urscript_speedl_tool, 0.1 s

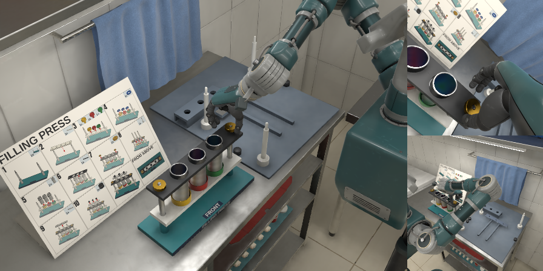R 45 831 929, 0 100 0, -86 0 52, 47, tips 12 12 125, 24 73 126, 7 74 125, -10 40 66, -21 39 60. Base. Camera 1036, -1 68 73, 100 1 0

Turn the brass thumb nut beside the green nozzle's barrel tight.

speedl(in_tool([0.013, 0.060, -0.001, 0.00, 0.00, 0.00]), a=5)
rq_move(175)
set_thumb([0.009, 0.014, -0.003])
set_index([0.000, 0.000, 0.000])
set_middle([0.000, 0.000, 0.000])
set_ring([0.000, 0.000, 0.000])
set_little([0.000, 0.000, 0.000])
set_base([-0.001, 0.002, 0.01])
